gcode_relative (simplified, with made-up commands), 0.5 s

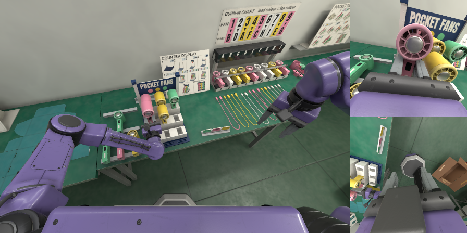R 358 -330 373, 0 0 -100, -71 -71 0, 64. L 555 143 176, 97 26 0, 26 -97 0, 30. Base. Head 0 54. Camera 123 0 761, 58 0 -81, 0 -100 0

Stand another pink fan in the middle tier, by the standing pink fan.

T2 G91 G1 X0.8 Y0.3 Z-3.0 A0.0 B0.0 C0.0 S0.0
